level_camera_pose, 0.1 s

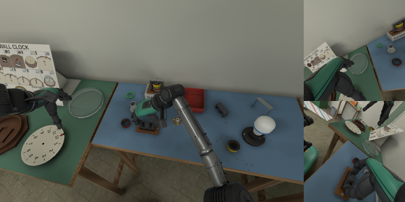R -83 576 324, -1 100 -1, -98 -1 20, 55, tips 15 10 124, 24 80 125, 6 80 125, -10 43 56, -22 42 51. L -355 426 306, -1 100 0, 8 0 -100, 96, tips 15 12 123, 21 -106 124, 4 -106 125, -13 -107 122, -28 -104 102. Base. Camera 617, -8 79 61, 99 10 0
R479644331499600499402499520055t500500500i500500500m500500500r500500500l500500500 L411607327499600500508500400096t500500500i500500500m500500500r500500500l500500500 B500500500

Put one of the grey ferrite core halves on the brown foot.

R479644331499600499402499520040t501517498i499491499m500491498r500500501 L411606327
